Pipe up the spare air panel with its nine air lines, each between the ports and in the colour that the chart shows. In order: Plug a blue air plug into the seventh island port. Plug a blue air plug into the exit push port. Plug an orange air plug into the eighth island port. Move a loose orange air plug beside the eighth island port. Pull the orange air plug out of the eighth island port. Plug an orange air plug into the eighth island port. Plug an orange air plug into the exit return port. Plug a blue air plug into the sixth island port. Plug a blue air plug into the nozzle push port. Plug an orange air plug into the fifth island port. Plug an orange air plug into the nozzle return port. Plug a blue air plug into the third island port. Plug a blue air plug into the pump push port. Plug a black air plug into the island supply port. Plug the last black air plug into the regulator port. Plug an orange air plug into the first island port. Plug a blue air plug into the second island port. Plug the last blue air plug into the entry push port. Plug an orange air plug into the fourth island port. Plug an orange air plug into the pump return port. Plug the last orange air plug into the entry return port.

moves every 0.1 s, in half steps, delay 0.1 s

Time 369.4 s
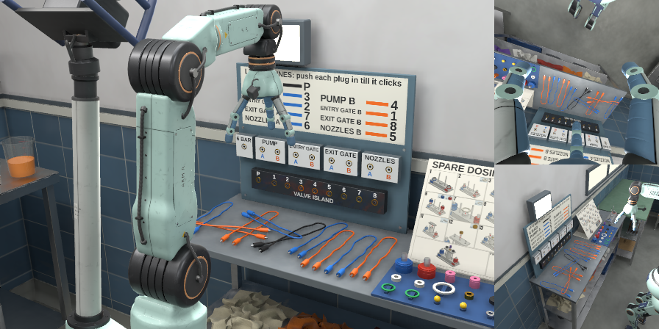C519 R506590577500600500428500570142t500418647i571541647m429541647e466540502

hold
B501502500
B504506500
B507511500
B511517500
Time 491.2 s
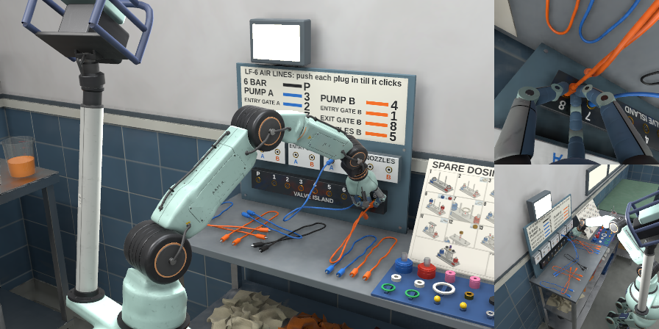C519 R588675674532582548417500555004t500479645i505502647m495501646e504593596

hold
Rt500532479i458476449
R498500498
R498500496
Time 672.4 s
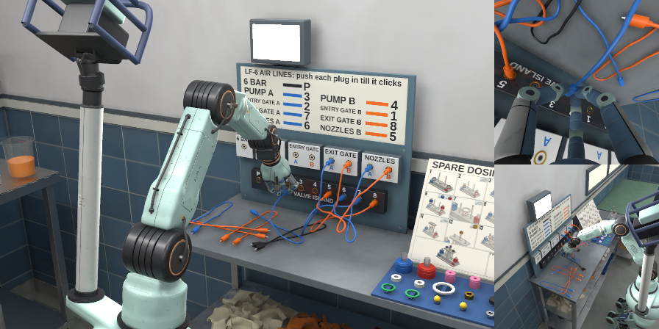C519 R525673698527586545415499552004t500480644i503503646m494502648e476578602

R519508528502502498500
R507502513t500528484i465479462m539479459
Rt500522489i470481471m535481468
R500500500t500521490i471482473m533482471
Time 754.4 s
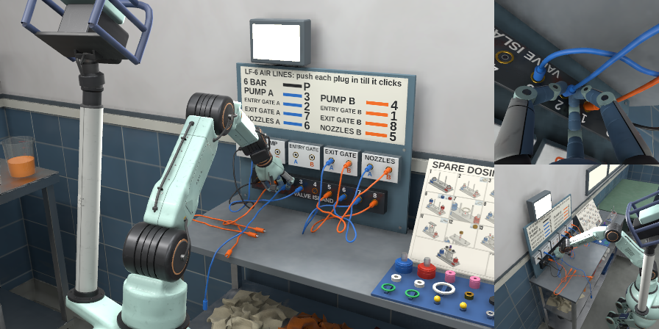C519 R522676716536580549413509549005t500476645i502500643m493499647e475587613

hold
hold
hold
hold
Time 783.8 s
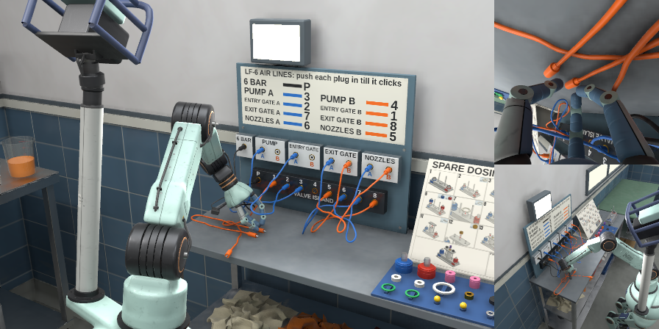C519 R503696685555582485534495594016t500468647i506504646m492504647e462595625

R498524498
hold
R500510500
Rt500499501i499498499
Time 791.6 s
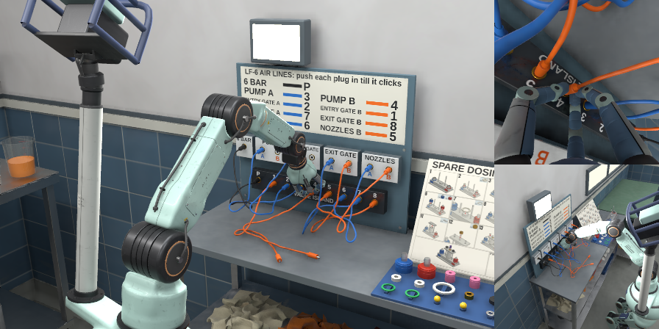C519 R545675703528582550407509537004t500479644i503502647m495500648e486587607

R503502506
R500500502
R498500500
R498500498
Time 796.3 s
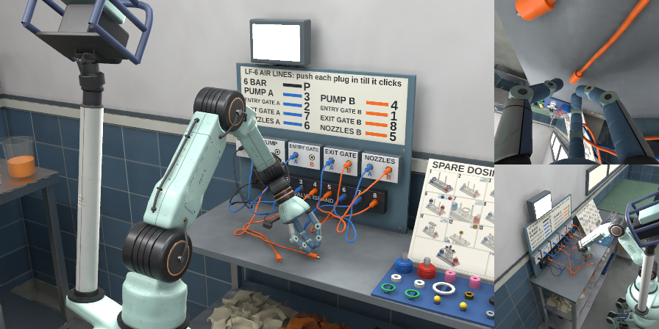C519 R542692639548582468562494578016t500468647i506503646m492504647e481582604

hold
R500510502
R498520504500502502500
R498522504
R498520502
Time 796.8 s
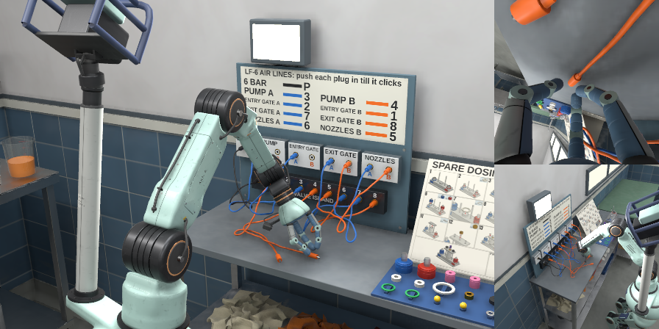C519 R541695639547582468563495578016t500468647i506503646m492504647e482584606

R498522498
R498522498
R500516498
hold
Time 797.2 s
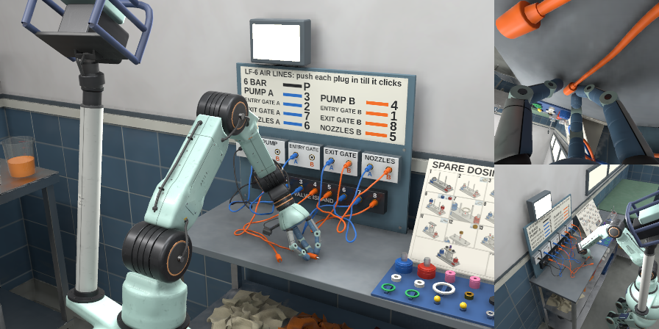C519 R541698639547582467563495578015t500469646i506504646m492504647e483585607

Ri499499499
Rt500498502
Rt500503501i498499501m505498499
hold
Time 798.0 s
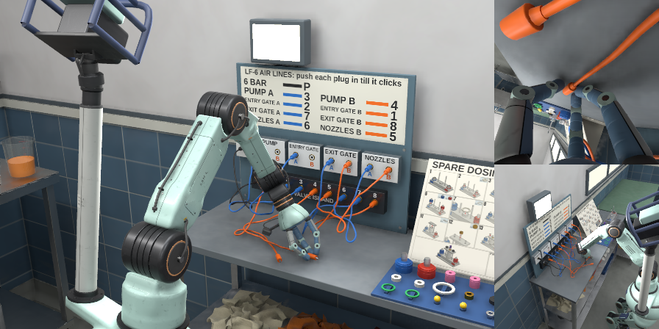C519 R541698639547582466563496578013t500471646i504503647m492504648e483585607

hold
Rt500505500
Rt500503500
Rt500513495i484491489m520490487
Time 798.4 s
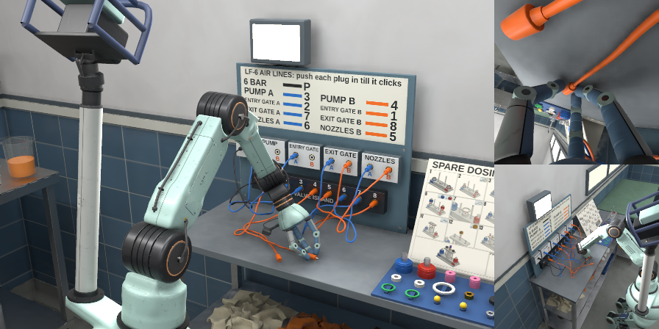C519 R541698639547582466563496578012t500472647i504503647m492504648e483585607

Rt500526487i470483472m534481470
Rt500534480i462479457m542478454
Rt500531482i463480459m541480456
hold
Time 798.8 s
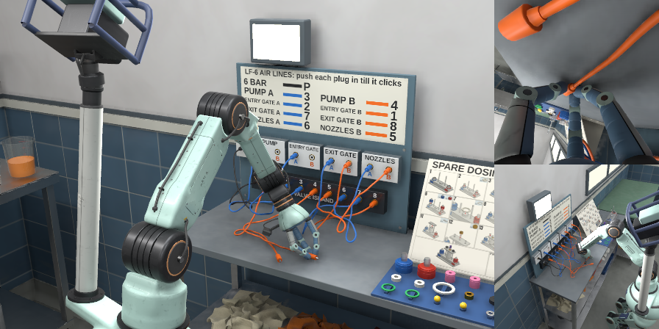C519 R541698639547582467563496578005t500477644i503500645m494500647e483586607

hold
R500508500
hold
hold
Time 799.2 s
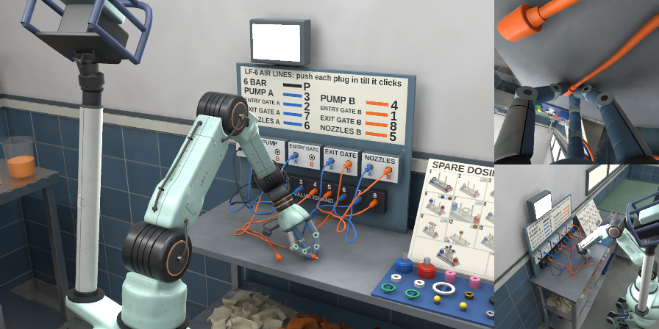C519 R541698639547582467563495578005t500478644i502501645m493500647e483585607

hold
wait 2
R500488500
R496466498500496500500
R481444494498476500500t500527485i465481463m539481460
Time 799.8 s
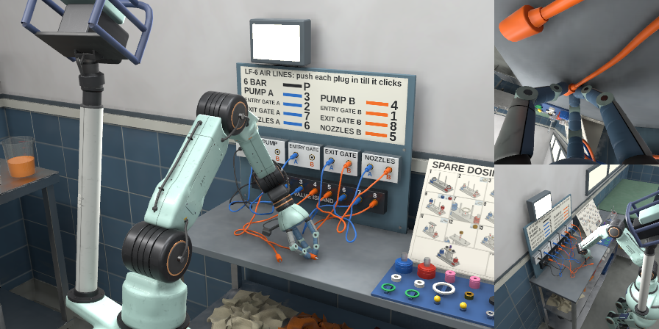C519 R541698639547582467563495578004t500478644i502501645m494500647e482585606

R461434490498454500500t500522489i470483472m534484469
R439434490501442506500
R425442492501438512500t500525487i467482467m537483464
R419448498502440516500t500528485i465480462m540481459
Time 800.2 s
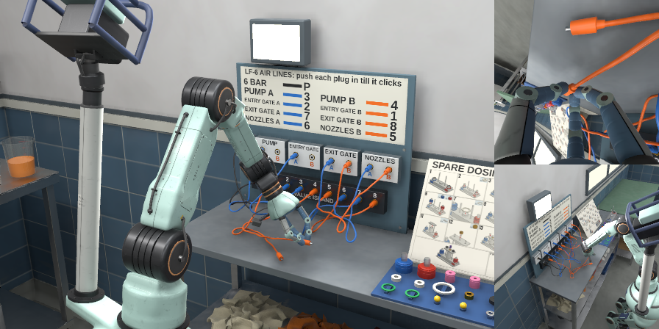C519 R531683637553583485532496595005t500478644i503501645m493500647e470568589

R420452504500446518500t500529483i463479459m541480456
R419452514498446518500
R420452522495446515500
R423450536495446507500
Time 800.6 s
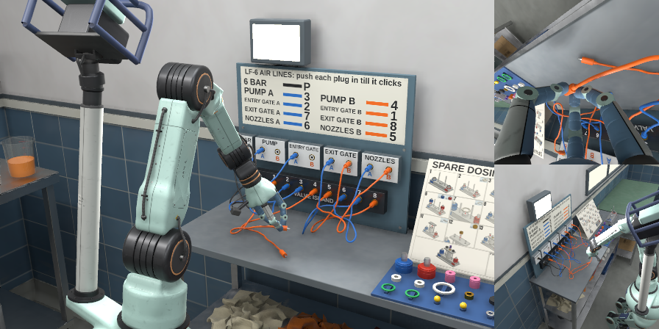C519 R513673640545589506490498600004t500478644i502501645m493500647e461560573

R424448548496446502500
R427448556498450502500
R430446559500450502500
R434446565500448500500
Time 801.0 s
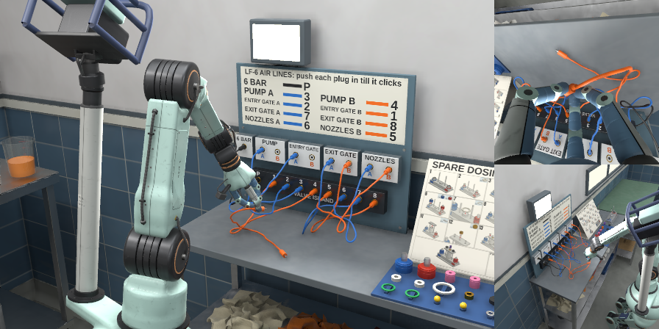C519 R497662650539590520453500588004t500478644i502501645m493500647e458558566

R445448570502450498500
R472456583508454495500
R498464595511458493500t500527485i466480463m539481460
R519472603513466491500i465480462m540481459
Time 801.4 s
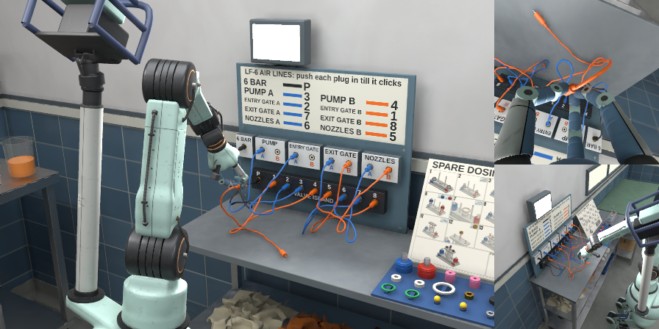C519 R487651667531588536425500566004t500478644i502501645m493500647e458559569

R533478605513474491500t500529483i464479459m541480456
R545486604510482495500
R555492601506490497500
R561496600
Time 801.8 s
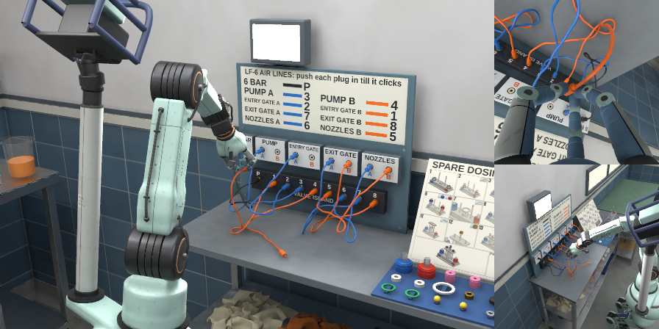C519 R495646690528584547414500551004t500478644i502501645m493500647e462564584

R562500598502498500500
R560502590
R557502581
R540504556
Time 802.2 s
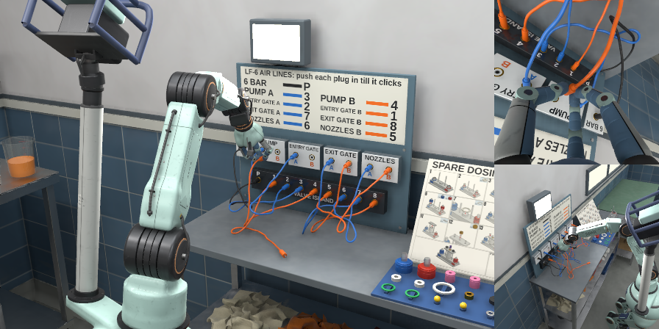C519 R506646708527584548413500549004t500478644i502501645m493500647e466572598

R523504532
R509502511t500527485i465480463m539481460
R504500502500500500500t500521489i470483472m534484469
Rt500520491i472484475m533485472
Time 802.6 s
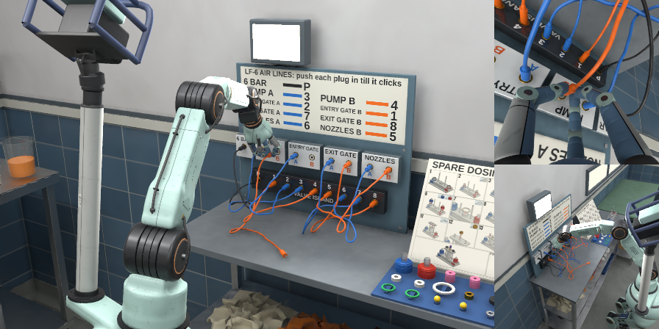C519 R512646717527583548413500550004t500478644i502501645m493500647e469578606

hold
R500502502i472484474
R505502506500496500500
R509502511498492500500
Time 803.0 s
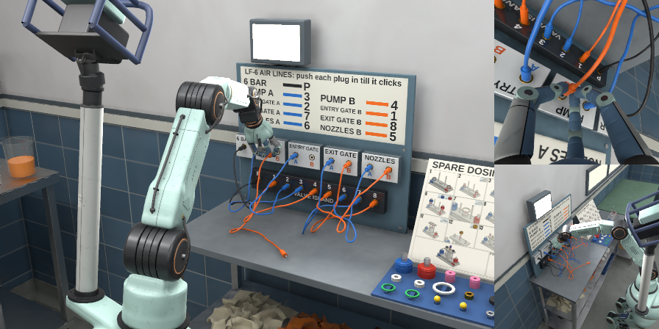C519 R512646717527584548413500549005t500478645i503501646m493500647e470579606

R511500513
R509500513
R507500511
R507502509t500522488i470483471m534484469
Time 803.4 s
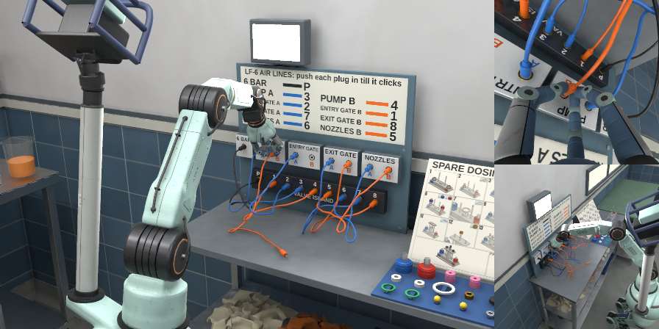C519 R514646720525584548411500546005t500478645i503501646m493500647e471582609

R507502511t500525486i467481466m537483464
R507502511t500528484i464480462m540481459
Rt500529483i463479459m541480456
hold
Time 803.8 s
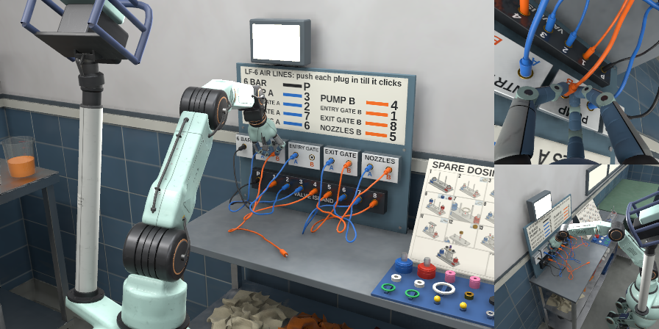C519 R515646721525584548411500547004t500479644i503501646m494500647e472583610

Rm540480456
hold
R505502508
R507502509
R507504511
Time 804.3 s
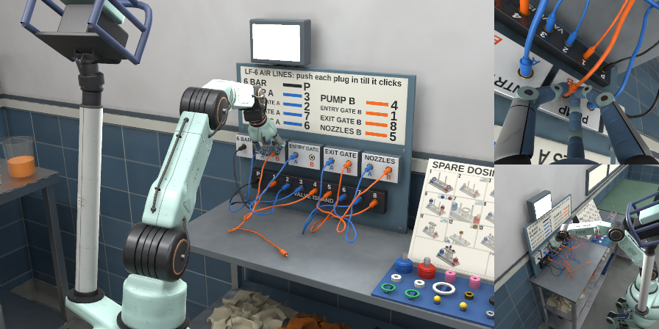C519 R515646721525584548412500547004t500479644i503501646m494500647e472583610

R507504511
R507504511
hold
hold
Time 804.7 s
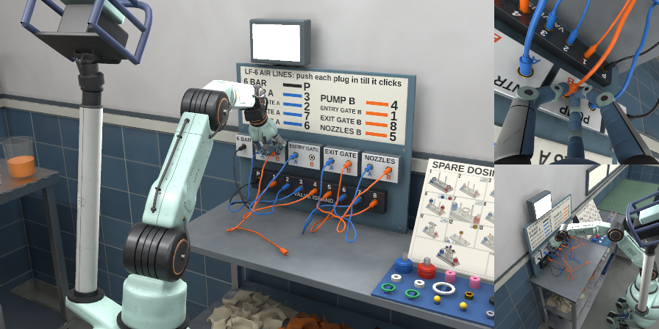C519 R515646722525584548412500547004t500479644i503501646m494500647e472584611

hold
R505502506
R502502502
R500502500
R498502498
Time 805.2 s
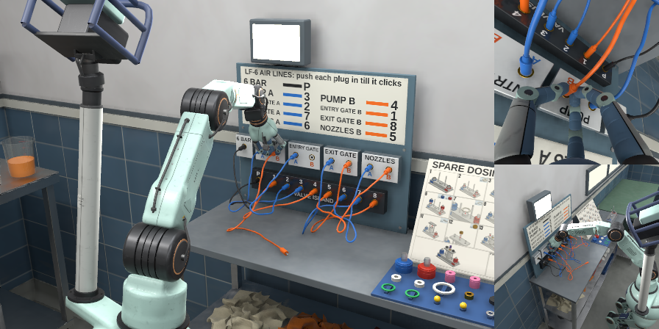C519 R515646721525584548412500547004t500479644i503502646m494500647e472583611

hold
Rt500525486i466480464m538482461
Rt500528484i464479459m541480456
hold
Rt500511494i476486478m528487476
Rt500488500i503502500m499504500
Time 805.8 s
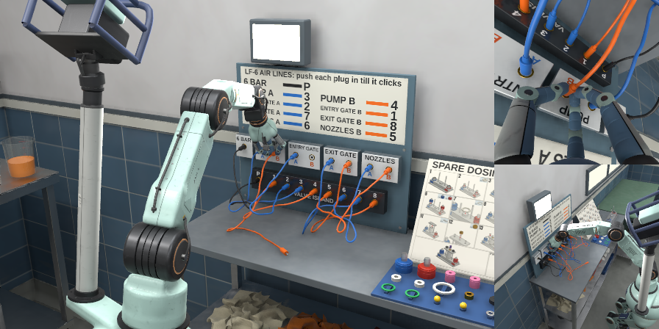C519 R515646721525584548411500546004t500479644i502501646m494500647e472583610

Rt500483500
R500500498t500483499m500505500
Rt500494501
Rt500504502
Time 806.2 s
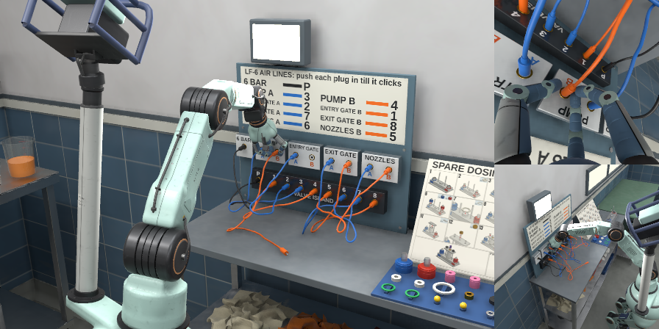C519 R515646721525584548411500546020t500462644i506503646m492504647e472583610

hold
Rt500505502
hold
hold
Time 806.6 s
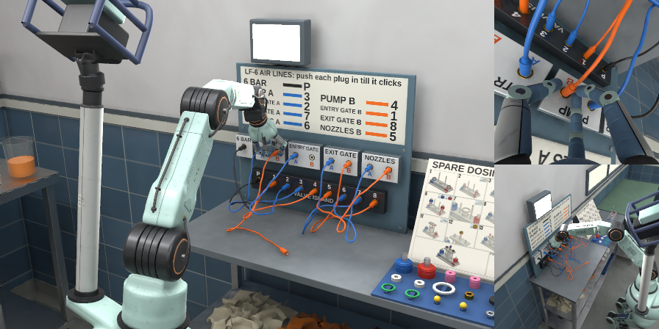C519 R515646721525584548411500546016t500467646i506504646m492504647e472583610

hold
hold
R495488492
R490474481
R478454458
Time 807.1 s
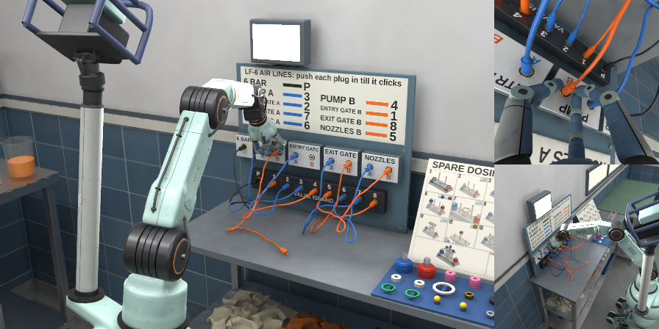C519 R514645720525584548411500546016t500468647i506504646m492504647e471582609

R467446437500502502500
R468462421500516502500
R473488412500530504500
R483504413502542504500
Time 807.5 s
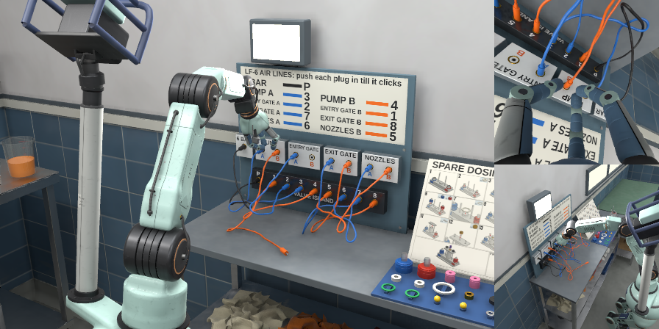C519 R507636703530584546417498556016t500468647i506504646m492504647e465569593

R494508418502550504500
R498510422502556504500
R502512423502560504500
R506516423500562502500
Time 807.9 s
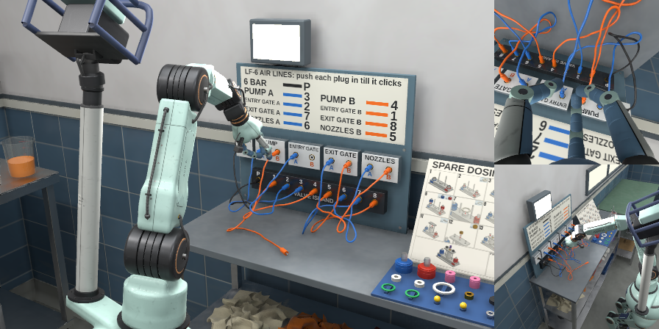C519 R507638687542584536441495581016t500468647i506504646m492504647e462564585

R510518423500562500500
R514526422500564500500
R520532422498566498500
R524540421498566498500
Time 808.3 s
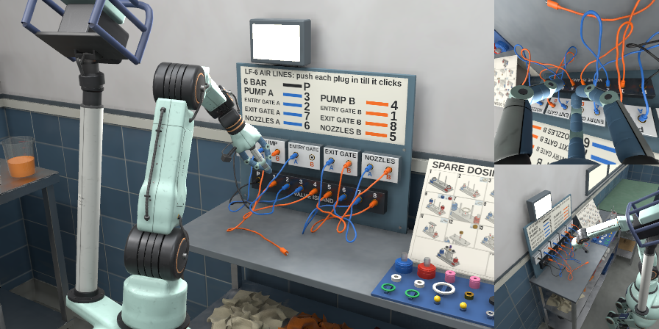C519 R510643670553584514484494599016t500468647i506504646m492504647e461562581

R526546423498566498500
R528552425498566498500
R529558429498566498500
R528572441498562498500
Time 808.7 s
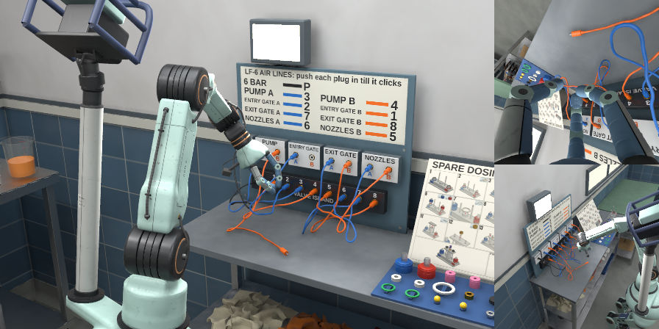C519 R515653652554583486532494594016t500468647i506504646m492504647e462564584

R526586455498556498500
R521604474500546498500
R519616492500536498500
R513612505500528500500
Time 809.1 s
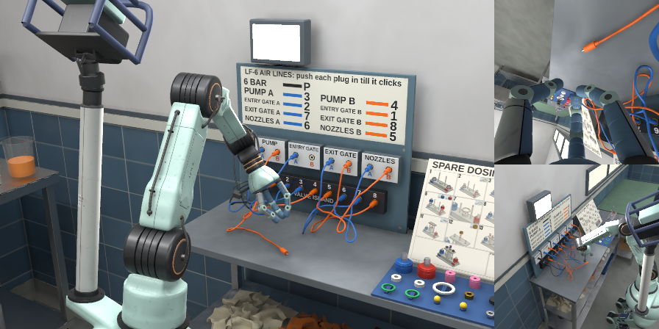C519 R520673643546582466566494575016t500468647i506504646m492504647e468571596

R509596511500524500500
R503566514500518500500
R501534512502510500500
R501516508
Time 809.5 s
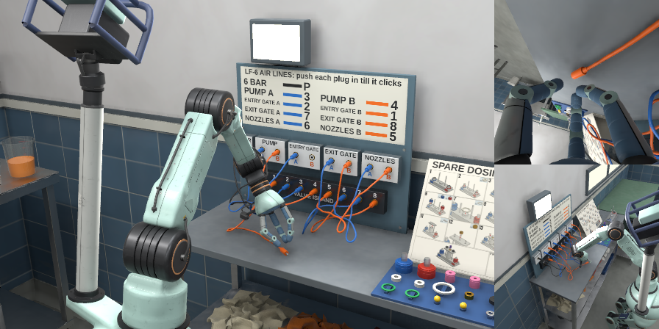C519 R522691646540582458577495563016t500468647i506504646m492504647e475583609

hold
hold
hold
R496508504498498502500
R495518507
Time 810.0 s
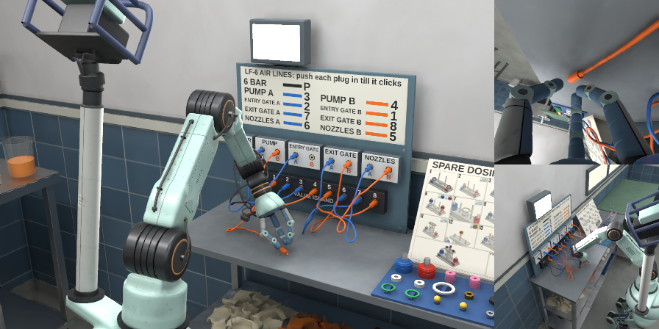C519 R522693647540582459577495563016t500468647i506504646m492504647e475585611

R496520504
R498520502
R498522500
R498524498
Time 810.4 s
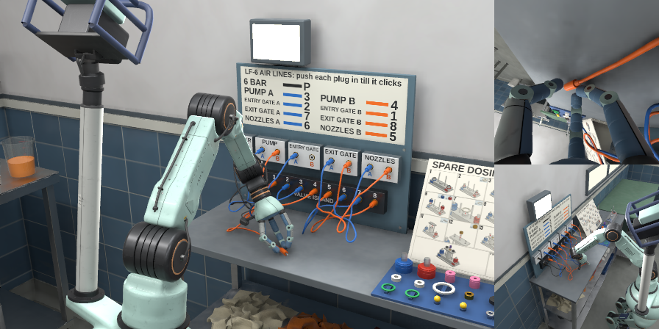C519 R521697647539582458577495563016t500468647i506504646m492504647e476587613

hold
R500510500i499499499
Rt500498501i499498499
Rt500497501i499497499
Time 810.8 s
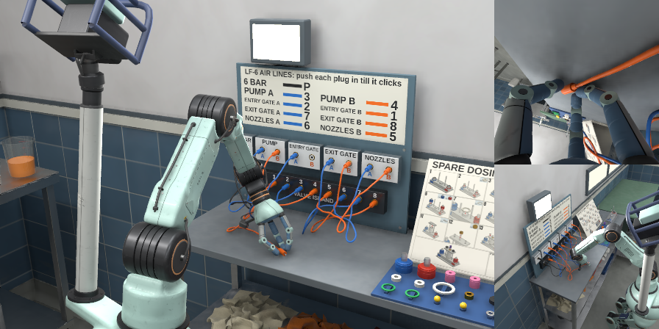C519 R521698647539582458577496564015t500470646i505504645m492504647e476588614

Rt500496502i500499500
hold
Rt500495502
Rt500495502
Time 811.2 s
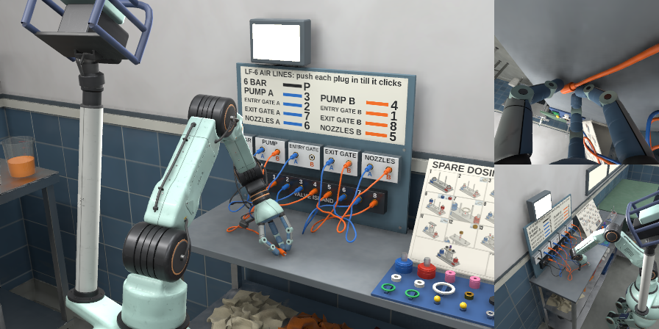C519 R521698647539582458577496564015t500469646i506502645m492504647e476589614

Rt500504500i498500501m505498499
hold
hold
Rt500504501
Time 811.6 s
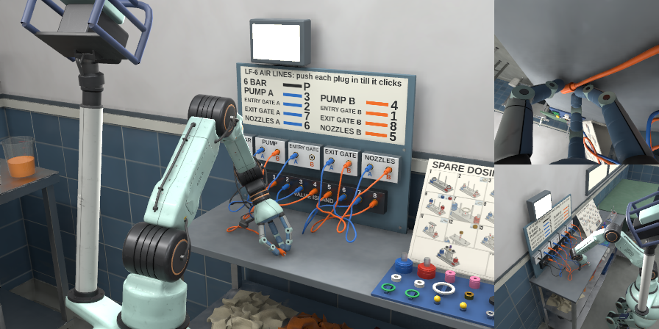C519 R521698647539582458577496564013t500471646i505503646m492504648e476588614

Rt500504500
Rt500501500
Rt500514494i483490488m521489486
Rt500527487i470483472m535481469
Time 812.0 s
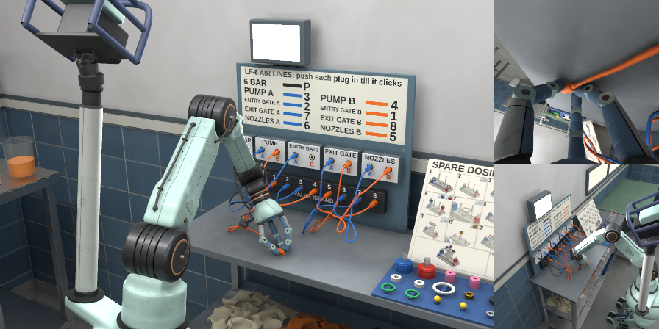C519 R521698647539582458577496564010t500473646i504501646m493503648e476589614

Rt500534480i462479458m542478454
Rt500531483i463481460m541480456
hold
Rt500529484
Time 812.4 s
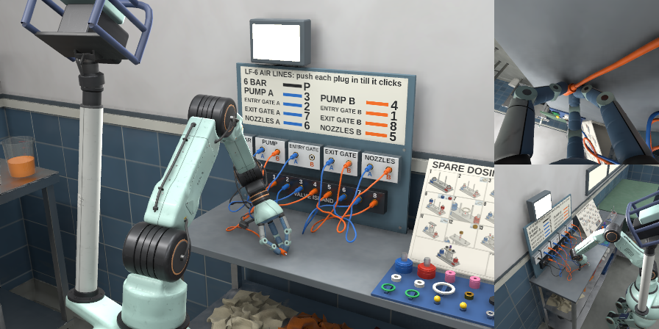C519 R521698647539582458577496564005t500477644i503500645m494499647e476589614

Rm540481457
R502496502
R500476500500500500500
R507450489498494502500t500526486i465481464m538482461
R521428470498484502500t500521490i470484473m534485470
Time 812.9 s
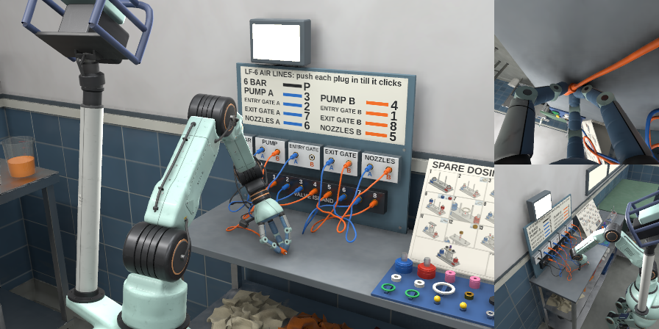C519 R521696647539582458577496564005t500478644i503501645m494499647e476587613

R527418469500466504500t500519491i472485475m532486472
R523418488503446508500
R515422507503434510500
R512426515501430512500
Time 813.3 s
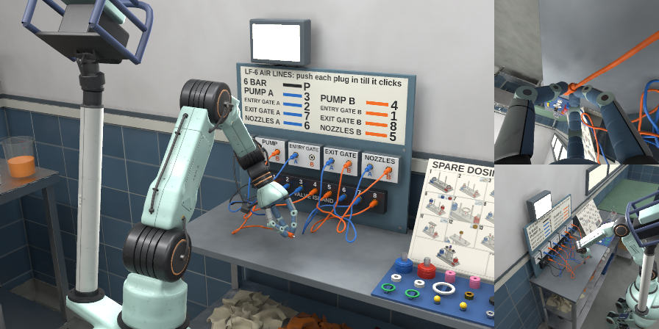C519 R525680643545584469559498581005t500477644i503501645m494499647e472575599

R510430521501430510500
R509432529499432508500t500523488i468483470m535484467
R506436540497434506500t500522490i470484473m534485470
R505440548497436506500t500520491i471485475m532486473
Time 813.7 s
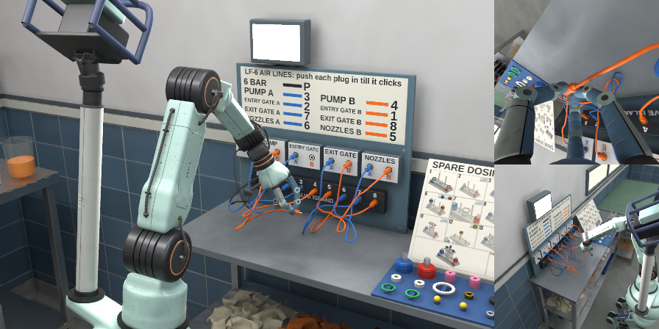C519 R528663649548588497505500600005t500477644i503501645m494499647e467564582

R503446552499436506500
R501452552498436504500m532486472
R502458554500436500500t500520490
R500466560502436498500
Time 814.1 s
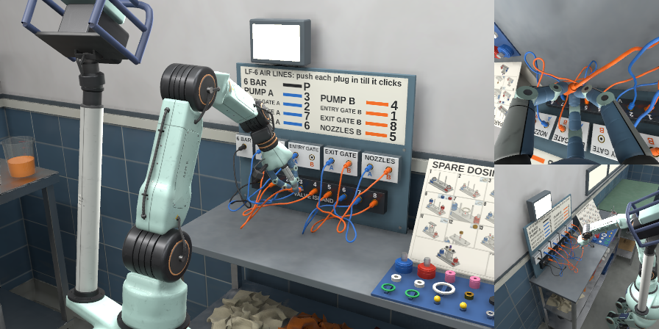C519 R528652661541589518459501591005t500477645i504501645m494499647e466563579

R497472565504436496500t500522489i470484472m534485470
R495478567507438493500
R507484572509446493500t500525486i467482467m537483464
R527492584509456493500t500528484i464481462m539482459
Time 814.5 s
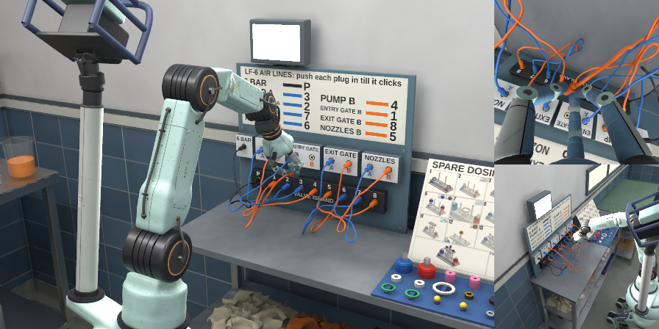C519 R527646674533587535426501567005t500477644i504501645m494499647e467564580

R541502588508468495500t500529483i463480460m540481457
R549508587506480497500i463480459m540481456
R543506570504490498500
R529506545
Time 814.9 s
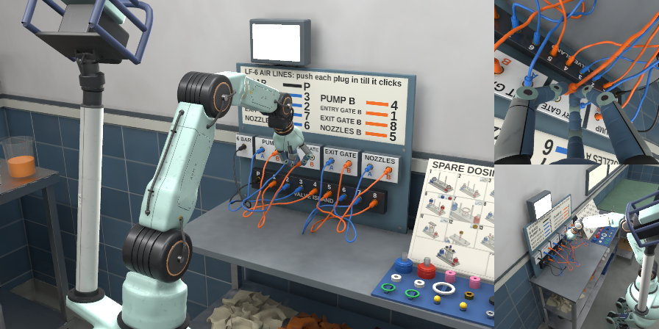C519 R535645692526584547412501547005t500478644i503501645m494499647e475571592

R514504523502498500500
Rt500524488i467482468m536483465
Rt500519491i471484475m532485472
hold
